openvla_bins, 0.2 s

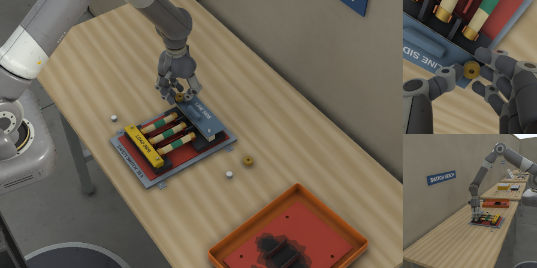R -65 -124 1890, 4 66 75, -90 -30 31, 24, tips 0 -21 175, 30 16 176, 0 26 179, -30 15 176. Base. Camera 2293, -4 -66 -75

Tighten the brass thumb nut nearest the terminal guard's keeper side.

128 128 128 132 187 196 14 128 128 128 128 128 128 128 127 128 128 127 128 128 128 128
